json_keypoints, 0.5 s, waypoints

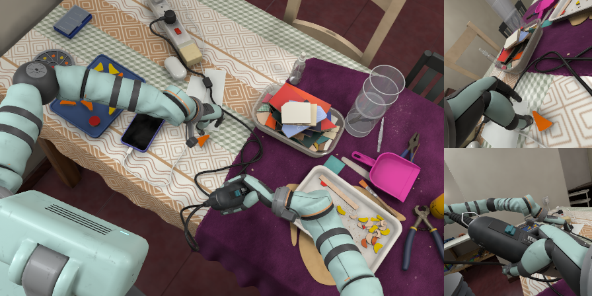R 445 -24 160, -80 49 -35, 49 87 10, 13, tips 12 14 106, 21 47 104, 5 33 91. L 618 143 40, -1 0 -100, -96 30 1, 19, tips 13 -16 105, 13 -60 106, 5 -36 62. Base. Camera 126 -202 1155, 38 23 -90, 63 -77 7
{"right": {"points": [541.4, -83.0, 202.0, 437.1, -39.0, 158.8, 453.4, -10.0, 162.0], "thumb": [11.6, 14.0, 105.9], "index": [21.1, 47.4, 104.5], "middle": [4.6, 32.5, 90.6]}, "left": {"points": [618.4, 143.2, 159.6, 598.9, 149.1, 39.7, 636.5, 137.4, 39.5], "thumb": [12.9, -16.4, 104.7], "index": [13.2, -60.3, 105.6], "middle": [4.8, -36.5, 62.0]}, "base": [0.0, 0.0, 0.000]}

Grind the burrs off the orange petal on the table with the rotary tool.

{"right": {"points": [541.3, -82.8, 203.5, 440.4, -33.2, 160.4, 450.2, -15.6, 162.3], "thumb": [14.9, 28.6, 105.1], "index": [16.9, 33.2, 98.8], "middle": [5.1, 29.4, 87.0]}, "left": {"points": [601.0, 146.6, 156.8, 588.6, 160.6, 36.9, 612.3, 133.4, 36.7], "thumb": [12.9, -19.5, 104.8], "index": [13.1, -60.0, 105.7], "middle": [5.0, -36.5, 62.7]}, "base": [-0.1, -0.1, 0.000]}
